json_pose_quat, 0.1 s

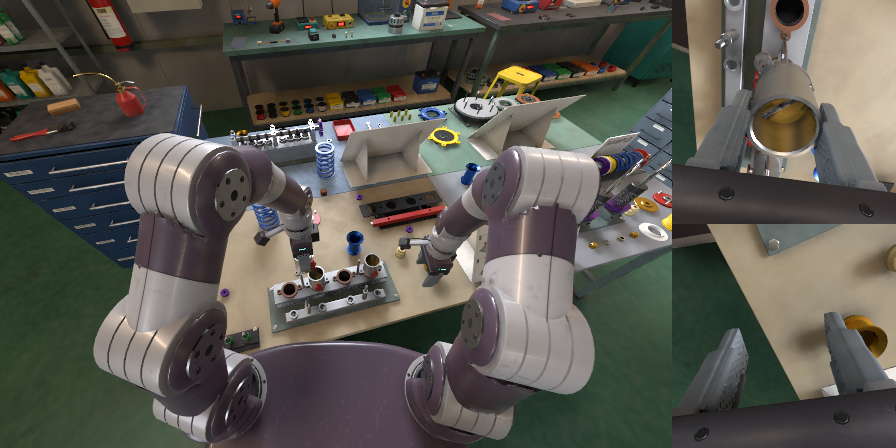R 364 -258 936, 0 1 -100, 100 4 0, 62. L 380 88 999, 0 1 -100, 98 22 0, 50. Base. Head 0 52. Camera 17 -1 1607, 61 0 -79, 0 -100 0
{"right": {"position": [0.364, -0.258, 0.936], "rotation": [0.003, -0.691, -0.723, -0.006], "gripper": 0.062}, "left": {"position": [0.380, 0.088, 0.999], "rotation": [0.005, -0.624, -0.781, -0.004], "gripper": 0.050}, "base": [0.000, 0.000, 0.000], "head": [-0.001, 0.908]}

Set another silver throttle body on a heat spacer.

{"right": {"position": [0.340, -0.306, 0.935], "rotation": [0.004, -0.615, -0.788, 0.001]}, "left": {"position": [0.395, 0.030, 1.004], "rotation": [0.002, -0.770, -0.638, -0.001], "gripper": 0.040}, "head": [0.001, 0.908]}
